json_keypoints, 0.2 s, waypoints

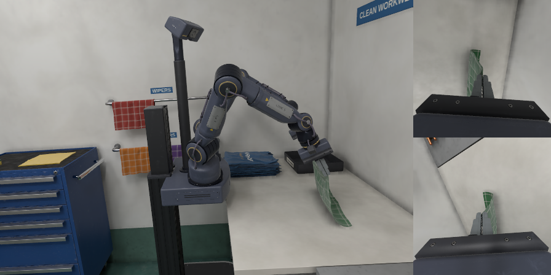R 530 -312 1030, 45 1 -89, -88 19 -44, 2. L 590 35 1033, 43 -15 -89, 89 -11 45, 2. Base. Camera 119 -1312 1420, -3 97 -22, 100 2 -7
{"right": {"points": [476.1, -312.7, 1137.7, 539.6, -313.6, 1035.3, 520.3, -309.5, 1025.6]}, "left": {"points": [539.2, 53.8, 1139.5, 600.2, 34.2, 1037.4, 580.8, 36.7, 1027.7]}, "base": [0.0, 0.0, 0.000]}

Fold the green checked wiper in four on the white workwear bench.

{"right": {"points": [453.7, -308.9, 1119.9, 516.2, -309.6, 1017.0, 498.5, -305.8, 1008.2]}, "left": {"points": [517.8, 57.3, 1120.9, 577.8, 37.9, 1018.3, 560.0, 40.1, 1009.4]}, "base": [-0.2, 0.1, 0.000]}
